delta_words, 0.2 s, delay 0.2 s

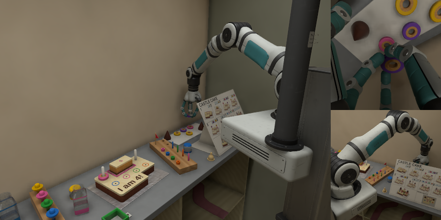R 158 474 1347, 0 100 0, -76 -1 65, 89, tips 0 -79 147, 10 -3 147, 23 30 147, -24 32 147, -9 -4 147. Camera 1441, 0 31 95, 100 1 0

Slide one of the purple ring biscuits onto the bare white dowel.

R left 55 up 6 near 84 tipaway 0 close 15t500500500i499501500m497498499r504497499l501503499
